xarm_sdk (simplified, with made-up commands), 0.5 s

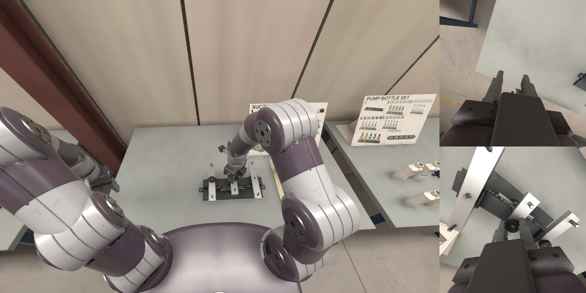R 363 -84 120, -1 0 -100, -74 68 1, 28. L 297 414 189, -1 0 -100, 30 -96 0, 40. Base. Camera 18 -2 783, 63 -3 -78, -5 -100 0
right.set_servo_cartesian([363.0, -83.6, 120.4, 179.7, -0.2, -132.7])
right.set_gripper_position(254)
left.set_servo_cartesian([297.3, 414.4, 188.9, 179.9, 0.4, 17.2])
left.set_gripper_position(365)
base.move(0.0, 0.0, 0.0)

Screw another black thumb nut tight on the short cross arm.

right.set_servo_cartesian([363.8, -84.0, 119.8, 179.6, -0.4, -147.6])
right.set_gripper_position(390)
base.move(-0.2, -0.1, 0.0)
